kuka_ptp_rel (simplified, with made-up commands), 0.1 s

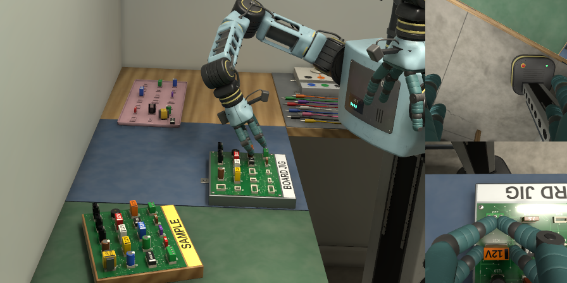R joints 118 35 -122 99 -39 80 163, 386 -104 68, -45 22 -87, 44 90 0, 0, tips 19 -6 131, 19 7 131, -19 20 131, -19 -20 131. L joints 169 47 -146 73 -51 115 -80, 402 403 355, 0 0 -100, 0 -100 0, 112, tips 19 66 131, 19 -66 131, -19 -66 131, -19 66 131. Torso joints 632. Base. Camera 1200 1217 755, -42 -81 -40, -90 44 5

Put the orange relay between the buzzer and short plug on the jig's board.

R: GRIP(0.1)
R: SET_thumb({thumb_x 0.0, thumb_y -4.6, thumb_z 0.9})
R: SET_index({index_x 0.0, index_y 4.9, index_z 1.5})
R: SET_middle({middle_x 0.0, middle_y 2.5, middle_z 0.2})
R: SET_ring({ring_x 0.0, ring_y -2.6, ring_z 0.2})
